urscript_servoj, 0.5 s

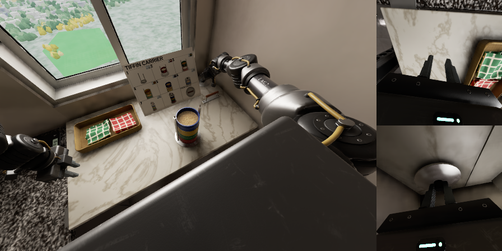R joints 74 34 -111 25 -26 16 102, 756 -537 29, 57 -1 -82, 1 100 0, 20. L joints 102 44 -121 118 -66 -3 60, 450 309 113, 0 0 -100, 98 -20 0, 30. Torso joints 850. Base. Camera 111 -35 648, 47 -27 -84, -50 -87 0
servoj([1.2828, 0.5851, -1.9395, 0.4403, -0.4608, 0.2859, 1.7791]) # right
rq_move(208) # right
servoj([1.7808, 0.7603, -2.1174, 2.0552, -1.1482, -0.0482, 1.0466]) # left
rq_move(185) # left
set_torso([0.850])
set_base([0.000, 0.000, 0.0000])

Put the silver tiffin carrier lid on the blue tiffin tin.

servoj([1.5345, 0.7525, -1.9824, 0.8073, -0.6091, 0.1783, 1.7953]) # right
rq_move(255) # right
servoj([1.7802, 0.7604, -2.1176, 2.0533, -1.1476, -0.0479, 1.0446]) # left
set_base([0.000, 0.000, 0.0005])
